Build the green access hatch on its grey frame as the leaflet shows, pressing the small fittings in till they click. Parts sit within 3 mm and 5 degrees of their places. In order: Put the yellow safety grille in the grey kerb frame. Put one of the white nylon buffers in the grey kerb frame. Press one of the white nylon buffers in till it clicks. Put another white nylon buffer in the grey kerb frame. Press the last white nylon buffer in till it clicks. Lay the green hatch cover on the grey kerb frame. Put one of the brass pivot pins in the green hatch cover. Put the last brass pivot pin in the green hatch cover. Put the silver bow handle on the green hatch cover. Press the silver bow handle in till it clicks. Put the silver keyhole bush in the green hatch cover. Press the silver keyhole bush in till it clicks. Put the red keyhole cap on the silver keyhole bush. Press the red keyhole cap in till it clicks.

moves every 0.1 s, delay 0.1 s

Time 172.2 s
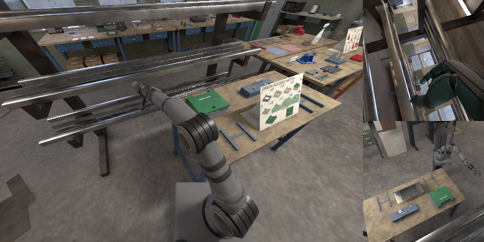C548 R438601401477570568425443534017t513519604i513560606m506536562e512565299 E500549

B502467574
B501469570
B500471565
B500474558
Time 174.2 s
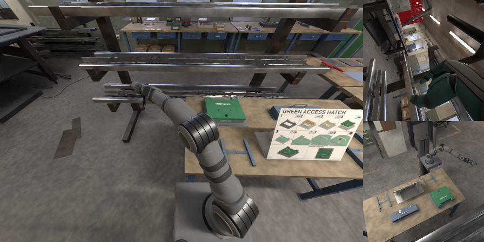C548 R438601401477570568425443534017t513519604i513560606m506536562e513565299 E500549

B500435501
B500438500
B500444500
B500452501
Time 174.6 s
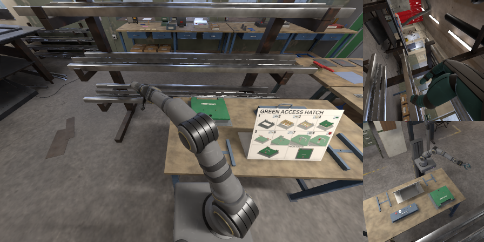C548 R438601401477570568425443534017t513519604i513560606m506536562e512565299 E500549

B500461501
B500470500
B500481500
B500491500
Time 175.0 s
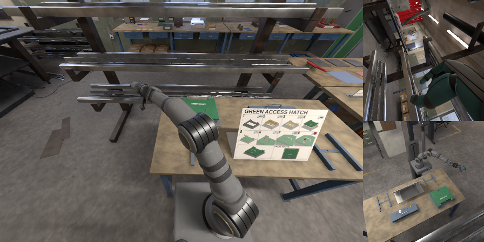C548 R438601401477570568425443534017t513519604i513560606m506536562e512565299 E500549

B503491500
B507479500
B512464500
B515454500
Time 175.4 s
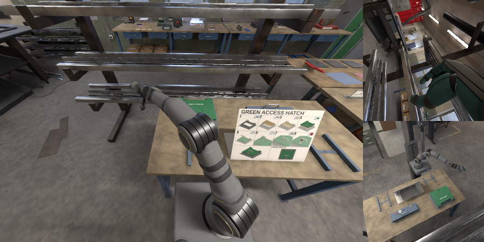C548 R438602401478570568425443534017t513519604i513560606m506536562e514565299 E500549

B517449501
B516449501
B514454500
B511465500
